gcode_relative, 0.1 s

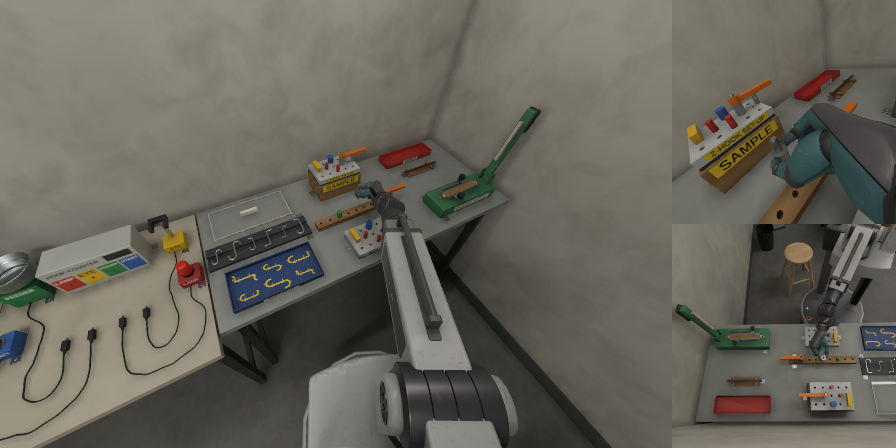R 739 41 112, 49 65 -58, 79 -61 -1, 2, tips 15 31 122, 16 64 123, 7 32 71, -8 28 65, -17 31 56. Base. Camera 30 168 784, 63 -3 -78, -5 -100 0

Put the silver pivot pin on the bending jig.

G91 G1 X-10.3 Y-9.8 Z-0.8 A0.2 B-0.1 C4.1 S0.0
